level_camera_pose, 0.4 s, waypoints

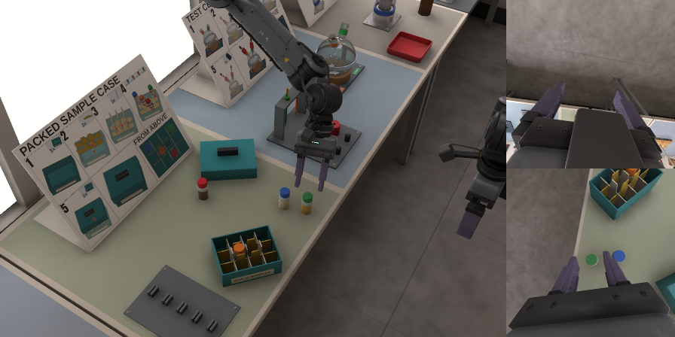R 138 1017 912, -13 85 -51, -97 0 23, 46. L 429 851 687, -1 100 0, -54 -1 -84, 94. Base. Camera 1112, 0 73 69, 100 0 0
R535754478487585449403500523046 L607713422499600500446499416094 B500500500

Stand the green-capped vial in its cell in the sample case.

R534761475487585449403500523016
